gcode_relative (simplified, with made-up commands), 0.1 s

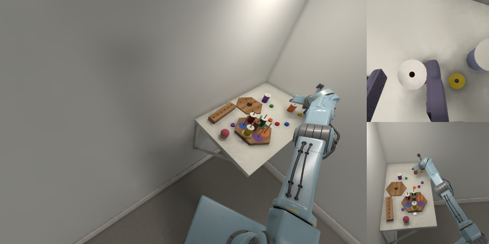R 905 -152 80, 71 7 -70, 8 -100 -1, 51. Base. Camera 10 218 656, 59 28 -76, 43 -90 0

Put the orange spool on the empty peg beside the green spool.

G91 G1 X-0.2 Y-0.1 Z-1.6
